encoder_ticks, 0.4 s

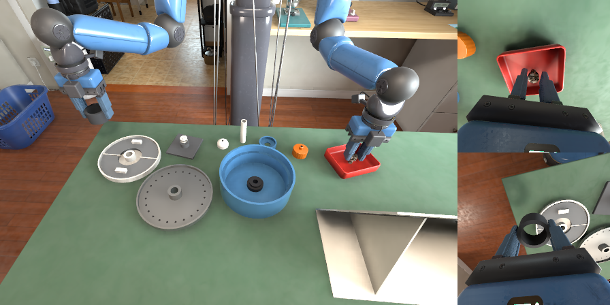R joints 35 8 104 0 -113 -35, 405 -442 119, 0 0 -100, 0 100 0, 58. L joints 13 4 95 0 -99 -13, 453 299 39, 0 0 -100, 0 100 0, 27. Torso joints 764. Base. Camera 915 -42 524, -68 -3 -73, -5 100 1
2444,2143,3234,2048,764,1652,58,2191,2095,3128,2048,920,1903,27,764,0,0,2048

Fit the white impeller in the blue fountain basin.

2444,2143,3234,2049,764,1652,50,2191,2095,3139,2048,910,1904,39,764,0,0,2048
